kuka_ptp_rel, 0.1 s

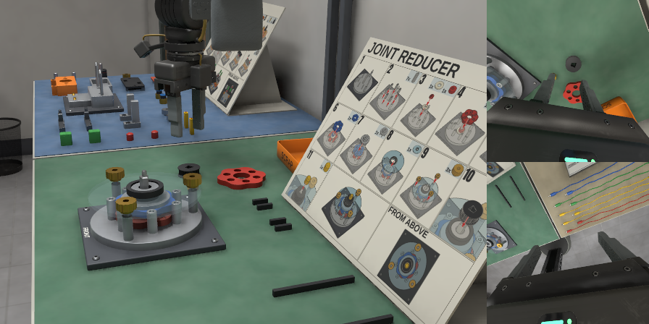R joints 143 32 -131 90 -84 42 134, 517 -350 370, 0 0 -100, 0 -100 0, 110. L joints 108 42 -121 96 -69 11 -83, 544 357 100, 1 0 -100, 72 70 0, 48. Torso joints 745. Base. Camera 480 -656 398, 15 93 -34, 99 -16 1

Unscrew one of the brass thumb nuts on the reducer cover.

R: PTP_REL {A1 0.01, A2 0.01, A3 0.06, A4 0.12, A5 0.02, A6 -0.04, A7 0.13}
L: PTP_REL {A1 0.17, A2 -1.65, A3 0.04, A4 0.99, A5 0.51, A6 0.24, A7 -1.67}
L: GRIP(41.3)
